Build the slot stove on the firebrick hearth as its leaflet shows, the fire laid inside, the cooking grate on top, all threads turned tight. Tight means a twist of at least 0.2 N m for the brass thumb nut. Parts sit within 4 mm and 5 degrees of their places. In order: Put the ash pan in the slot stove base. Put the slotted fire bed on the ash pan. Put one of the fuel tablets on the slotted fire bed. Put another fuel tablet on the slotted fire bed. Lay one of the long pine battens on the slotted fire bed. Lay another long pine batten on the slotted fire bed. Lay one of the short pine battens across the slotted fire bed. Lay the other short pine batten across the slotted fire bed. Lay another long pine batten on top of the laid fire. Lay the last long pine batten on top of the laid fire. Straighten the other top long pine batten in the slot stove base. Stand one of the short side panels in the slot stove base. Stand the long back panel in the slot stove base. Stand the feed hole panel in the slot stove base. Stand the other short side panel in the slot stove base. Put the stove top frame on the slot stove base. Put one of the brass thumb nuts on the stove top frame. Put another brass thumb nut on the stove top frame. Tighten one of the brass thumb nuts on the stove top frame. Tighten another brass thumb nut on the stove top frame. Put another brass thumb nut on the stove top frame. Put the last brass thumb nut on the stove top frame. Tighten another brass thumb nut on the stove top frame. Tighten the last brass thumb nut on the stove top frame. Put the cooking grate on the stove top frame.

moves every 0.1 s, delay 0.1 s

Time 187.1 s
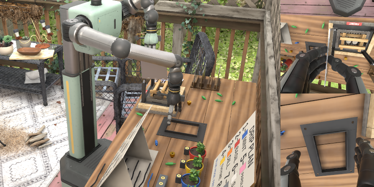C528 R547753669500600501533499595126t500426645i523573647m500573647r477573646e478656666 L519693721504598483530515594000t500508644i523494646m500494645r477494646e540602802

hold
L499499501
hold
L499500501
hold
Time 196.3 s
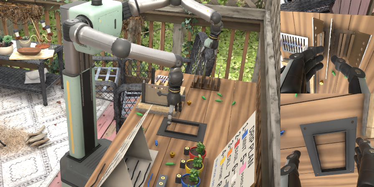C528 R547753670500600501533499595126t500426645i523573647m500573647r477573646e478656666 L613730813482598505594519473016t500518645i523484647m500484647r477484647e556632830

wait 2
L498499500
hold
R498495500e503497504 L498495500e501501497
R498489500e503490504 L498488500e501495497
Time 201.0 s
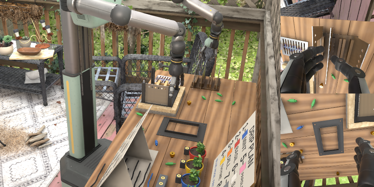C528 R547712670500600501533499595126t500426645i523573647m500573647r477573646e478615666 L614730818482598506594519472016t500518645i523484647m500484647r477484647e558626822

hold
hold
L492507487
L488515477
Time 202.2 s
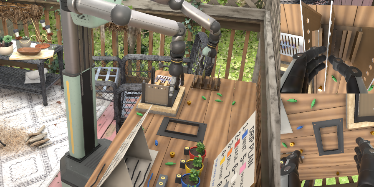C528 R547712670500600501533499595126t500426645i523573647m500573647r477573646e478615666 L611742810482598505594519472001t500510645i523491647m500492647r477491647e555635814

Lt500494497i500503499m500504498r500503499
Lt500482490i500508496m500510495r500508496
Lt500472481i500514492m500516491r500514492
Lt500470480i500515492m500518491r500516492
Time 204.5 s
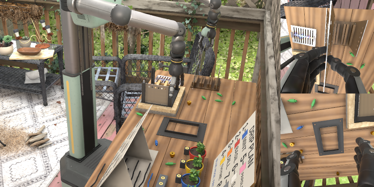C528 R547712670500600501533499595126t500426645i523573647m500573647r477573646e478615666 L602705802483599504595517472000t500507644i523493646m500493647r477493646e557606838

L461480463499500501500e498481501
L460484462498500500500e499487497
L461485463e500492494
L461484462498500500500e500491492
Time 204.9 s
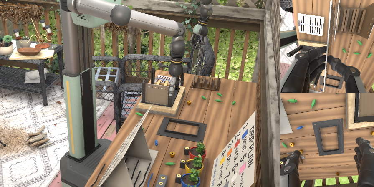C528 R547712670500600501533499595126t500426645i523573647m500573647r477573646e478615666 L588699788483599502595517472000t500507644i523493646m500493647r477493646e556600839

L461484463498500500500e500486488
L460484462e501487484
L460485462499500500500e502492481
L460485462498500500500e502496480
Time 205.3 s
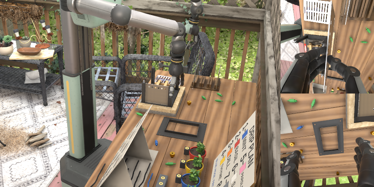C528 R547712670500600501533499595126t500426645i523573647m500573647r477573646e478615666 L572693771484599500595515472000t500507644i523493646m500493647r477493646e556595836

L462486464e501494478
L466491468498500500500
L471497473
L483506484
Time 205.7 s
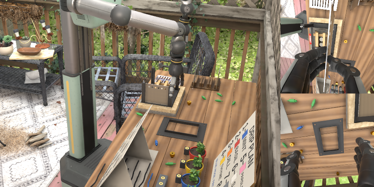C528 R547712669500600501533499595126t500426645i523573647m500573647r477573646e478615666 L557688756485599498595514472000t500507644i523493646m500493647r477493646e556593828

L492512494
L498509500
hold
hold
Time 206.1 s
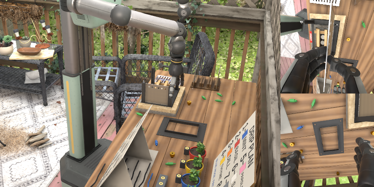C528 R547712670500600501533499595126t500426645i523573647m500573647r477573646e478615666 L554693753485599497595514471000t500507644i523493646m500493647r477493646e557595824

hold
hold
hold
L500499500
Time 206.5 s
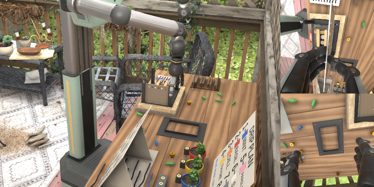C528 R547712669500600501533499595126t500426645i523573647m500573647r477573646e478615666 L554692753485599497595514471000t500507644i523493646m500493647r477493646e557595824

L501500500
L500500500t500472482m500519491r500517492
L499499500
hold
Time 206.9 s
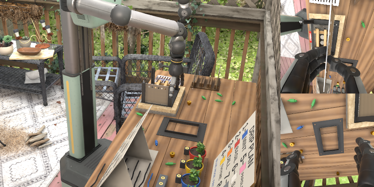C528 R547712670500600501533499595126t500426645i523573647m500573647r477573646e478615666 L554693753485599497595514471000t500507644i523493646m500494647r477494646e557595824

hold
L498499499
L499499497
L499499495
L499500494
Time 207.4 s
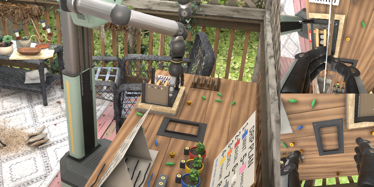C528 R547712670500600501533499595126t500426645i523573647m500573647r477573646e478615666 L555693752485599497595514471000t500507644i523493646m500494647r477494646e557595823

L498500494
L498500494
L498500495
L499499495
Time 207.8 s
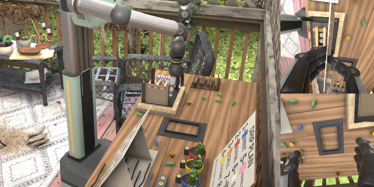C528 R547712670500600501533499595126t500426645i523573647m500573647r477573646e478615666 L554694749485599497595514471000t500507644i523493646m500494647r477494646e557596820

L499499495501500501500
L499500495
L498500495500501500500
L499499495
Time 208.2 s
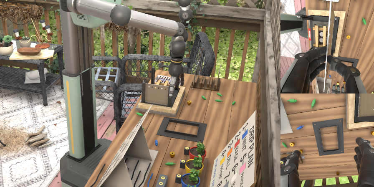C528 R547712669500600501533499595126t500426645i523573647m500573647r477573646e478615666 L555694747484599498595515471000t500507644i523493646m500494647r477494646e557596817

L498499495500500500500
L498500495
L499500494
L499500494
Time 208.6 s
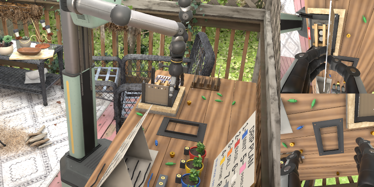C528 R547712670500600501533499595126t500426645i523573647m500573647r477573646e478615666 L555695745483599498594515471000t500507644i523493646m500494647r477494646e557597815

L499501496
L499502499
L499504500
L498504501
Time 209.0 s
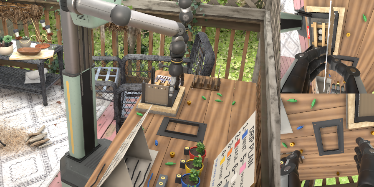C528 R547712669500600501533499595126t500426645i523573647m500573647r477573646e478615666 L555696743484599498594515471000t500507644i523493646m500494647r477494646e557597813

L499503503
L500502505m500519489
L499502503501500500500
L498502499503500499500
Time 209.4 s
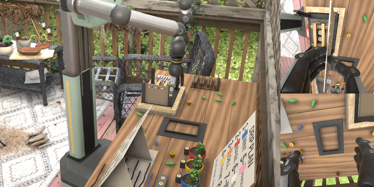C528 R547712670500600501533499595126t500426645i523573647m500573647r477573646e478615666 L555698744483599499594516471000t500507644i523493646m500494647r477494646e558599813

L498503496504500499500
L497503496504500499500
L497503496504500499500
L497503497503500499500
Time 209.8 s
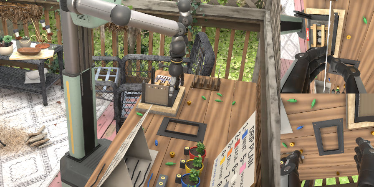C528 R547712669500600501533499595126t500426645i523573647m500573647r477573646e478615666 L555700743485599504595516472000t500507644i523493646m500494646r477494646e557599809

L498503499
L499504500
L499504501
L498504501
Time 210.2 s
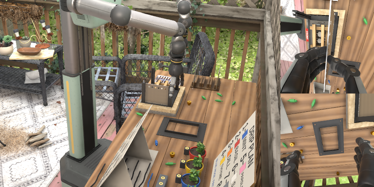C528 R547712669500600501533499595126t500426645i523573647m500573647r477573646e478615666 L554702742485599506595516472000t500507644i523493646m500494646r477494646e557600805

L498504500
L499504500
L499503500
hold
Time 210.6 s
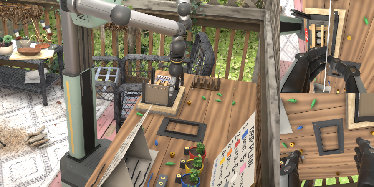C528 R547712669500600501533499595126t500426645i523573647m500573647r477573646e478615666 L554705742485599506595516472000t500507644i523493646m500494646r477494646e557602805

hold
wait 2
L499509501
L499521501
L499530501e500517491
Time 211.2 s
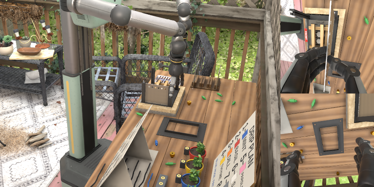C528 R547712670500600501533499595126t500426645i523573647m500573647r477573646e478615666 L554706742485599506595516472000t500507644i523493646m500494646r477494646e557603804

L499534500e500518489
L499537500
L498537500
L499530501
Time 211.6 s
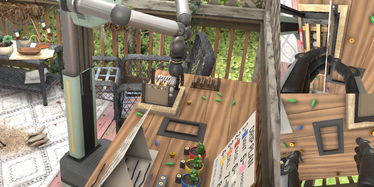C528 R547712669500600501533499595126t500426645i523573647m500573647r477573646e478615666 L554724742485599506595516472000t500507644i523493646m500494646r477494646e556614800

L498523501
L498515500
L499511500t500478488i500512495m500515493r500513494
L499506500t500492496i500504498m500505498r500505498
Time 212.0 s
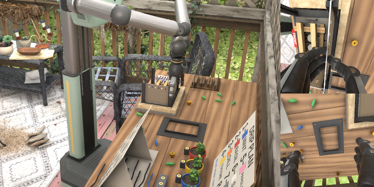C528 R547712670500600501533499595126t500426645i523573647m500573647r477573646e478615666 L554734742485599506595516472000t500507644i523493646m500494646r477494646e555619798

Lt500501500i500499500m500499500r500499500
hold
Li500499500m500499500r500499500
Lt500500499r500499500
Lt500503499i500497499m500497499r500497499
Lt500506499i500494499m500494499r500494499
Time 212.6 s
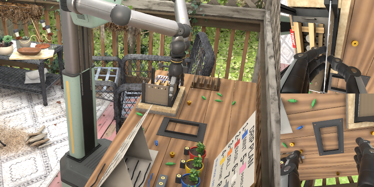C528 R547712669500600501533499595126t500426645i523573647m500573647r477573646e478615666 L554735742485599506595516472000t500509645i523491647m500491647r477491647e555620798

Lt500507500i500495500r500495500
Lt500505501
L499499502t500502501i500499501
hold
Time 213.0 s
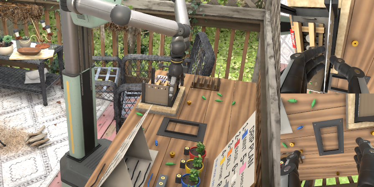C528 R547712669500600501533499595126t500426645i523573647m500573647r477573646e478615666 L554735742485599506595516472011t500515644i523486646m500486646r477487646e555620798

hold
hold
Lm500501500
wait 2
L499497501
L499483501
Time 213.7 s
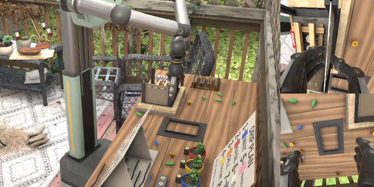C528 R547712669500600501533499595126t500426645i523573647m500573647r477573646e478615666 L554735742485599506595516472012t500516645i523486647m500486646r477486646e555620798

L501469503
L512467512
L524473524t500502500i500498500m500498500r500498500
L533486533e504487521
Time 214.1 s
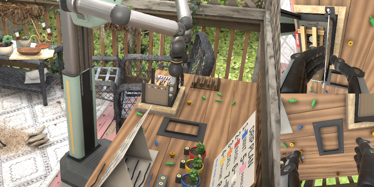C528 R547712669500600501533499595126t500426645i523573647m500573647r477573646e478615666 L560722747485599506595515472012t500516645i523486647m500486646r477486646e557611805

L538499537500500501500
L539505538
L537506540
L534505542500500500500
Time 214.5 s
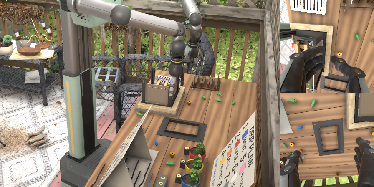C528 R547712670500600501533499595126t500426645i523573647m500573647r477573646e478615666 L577723764484599506595517472015t500517645i523484647m500485646r477484646e559610815

L530505546e501509522
L525505547e501510523
L523506551500500500500e499512525
L521505550e499509522
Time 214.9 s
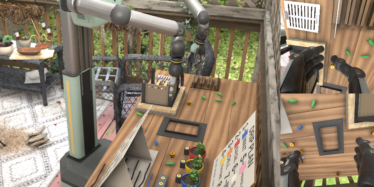C528 R547712670500600501533499595126t500426645i523573647m500573647r477573646e478615666 L588726782484598506594517472015t500518645i523484647m500484646r477484646e559612824

L518506551500500500500e498506520
L516505551e497507520
L514504552500500500500e497510520
L511504550e497509517
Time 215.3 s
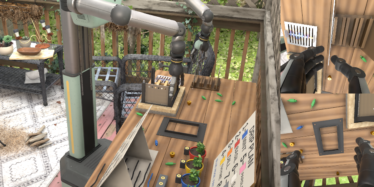C528 R547712670500600501533499595126t500426645i523573647m500573647r477573646e478615666 L597729807483598505594518472015t500518645i523484647m500484646r477484646e557616838

L508504545
L506503534
L503501522
L501499510501500500500
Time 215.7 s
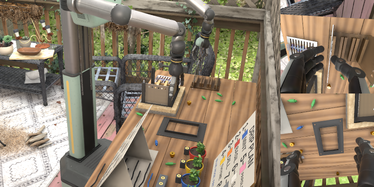C528 R547712670500600501533499595126t500426645i523573647m500573647r477573646e478615666 L600731822483598505594518472015t500518645i523484647m500484646r477484646e556617844

hold
hold
L498499500500500500500
hold
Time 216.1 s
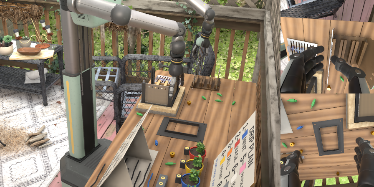C528 R547712670500600501533499595126t500426645i523573647m500573647r477573646e478615666 L601731823482598506594519472015t500518645i523484647m500484646r477484646e556618844

L497500498
L495505486
L493512475
L493517476500499501500
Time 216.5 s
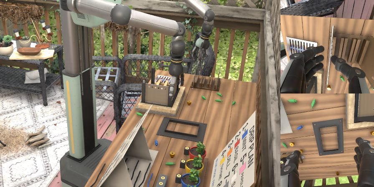C528 R547712670500600501533499595126t500426645i523573647m500573647r477573646e478615666 L600733819482598505594519472015t500518645i523484647m500484646r477484646e556619843

L494520482t500498500i500502500m500501500r500501500
L496518491t500495500i500506500m500504500r500505500
L497514498
L498507501t500495500i500506500m500504501r500505500
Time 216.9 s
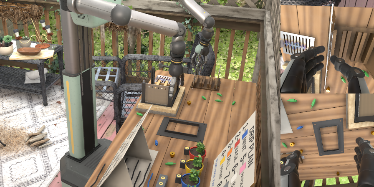C528 R547712670500600501533499595126t500426645i523573647m500573647r477573646e478615666 L599742813481598505594520473010t500514645i523488647m500487646r477488647e557625835

Lt500495500i500506500m500504501r500505500
Lt500495500i500506500m500505500r500505500
L498498499t500495500i500505500m500506500r500505500
Lt500499500i500502500m500501500r500501500
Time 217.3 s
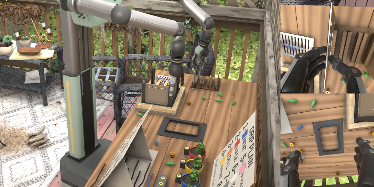C528 R547712670500600501533499595126t500426645i523573647m500573647r477573646e478615666 L599742813481598505594520473001t500510645i523493648m500492647r477492647e557626835

Lt500488494i500507496m500505497r500505497
Lt500477486i500513493m500511494r500511494
Lt500470480i500517491m500516492r500516492
Lm500514493
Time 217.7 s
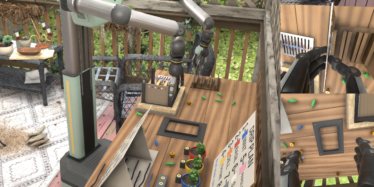C528 R547712670500600501533499595126t500426645i523573647m500573647r477573646e478615666 L599742813481598505594520473000t500508644i523494647m500494646r477494646e557626835

Lt500472482i500517491m500515493
hold
hold
L498497499
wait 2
L498497500
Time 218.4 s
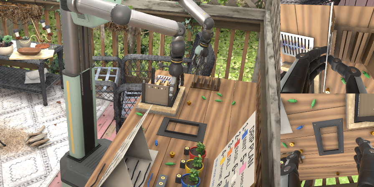C528 R547712670500600501533499595126t500426645i523573647m500573647r477573646e478615666 L599742813481598505594520473000t500508644i523494646m500494646r477494646e557626835

hold
hold
L497482500
L497465500
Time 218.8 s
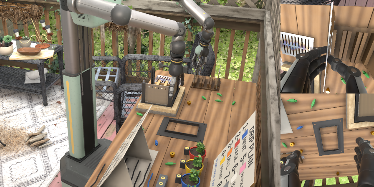C528 R547712670500600501533499595126t500426645i523573647m500573647r477573646e478615666 L598741813481598505594520473000t500508644i523494646m500494646r477494646e557626835

L496451499
L491446499
L480448496500500500500
L469455493
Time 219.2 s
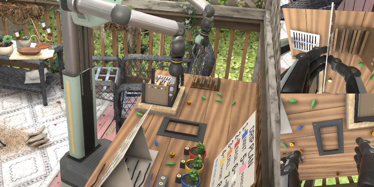C528 R547712670500600501533499595126t500426645i523573647m500573647r477573646e478615666 L595718812482598505594519473000t500508644i523495646m500494646r477493646e555611847

L459466491e491484525
L452475489499500501500e490488524
L447481488e490493523
L447483486499500500500e491496519
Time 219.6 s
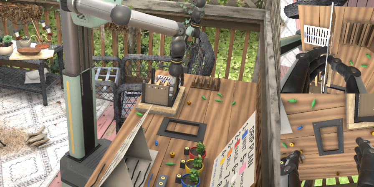C528 R547712670500600501533499595126t500426645i523573647m500573647r477573646e478615666 L578707808482598504594518472000t500508644i523495646m500494646r477493646e551607857

L448485485499500500500e494496510
L448484480e498491503
L451484477499500501500e501490497
L451484473498500501500e503492492
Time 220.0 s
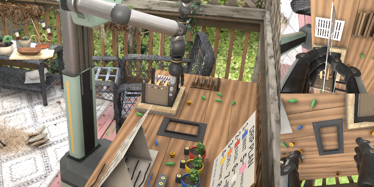C528 R547712670500600501533499595126t500426645i523573647m500573647r477573646e478614666 L556701801483599502595517472000t500508644i523495646m500494646r477493646e547604864

L454484470e508494484
L456484466499500501500e512491475
L458485464499500501500e513489467
L460484462
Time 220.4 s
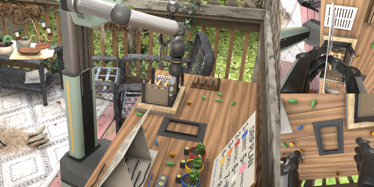C528 R547712670500600501533499595126t500426645i523573647m500573647r477573646e478615666 L535694786483598500594517472000t500508644i523495646m500494646r477493646e551599854

L462483460498500500500m500514494r500516492
L463485461
L467491465
L472497470499500501500e506497460
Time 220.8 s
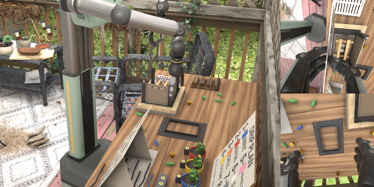C528 R547712670500600501533499595126t500426645i523573647m500573647r477573646e478615666 L522689771483599499595516472000t500508644i523495646m500494646r477493646e555596840

L483506483e504502477
L493512494e502508488
L498509500e502507498
Le500502500
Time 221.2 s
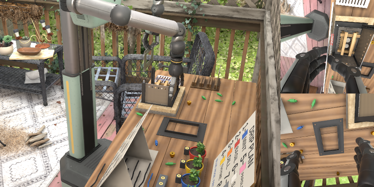C528 R547712669500600501533499595126t500426645i523573647m500573647r477573646e478615666 L516692764482598499594517472000t500508644i523495646m500494646r477493646e557596828

L499499501
hold
hold
hold
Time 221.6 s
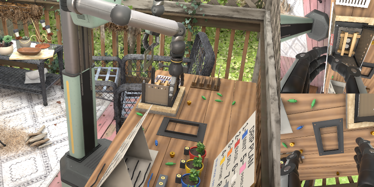C528 R547712670500600501533499595126t500426645i523573647m500573647r477573646e478615666 L516692764482598498594516472000t500508644i523495646m500494646r477493646e557597828

L500500500
hold
L499500500
hold
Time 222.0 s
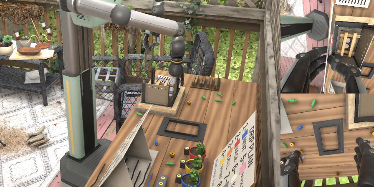C528 R547712670500600501533499595126t500426645i523573647m500573647r477573646e478615666 L516693764482598498594517472000t500508644i523495646m500494646r477493646e557597828

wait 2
L499499499
L499499497
L498499495
L498500494
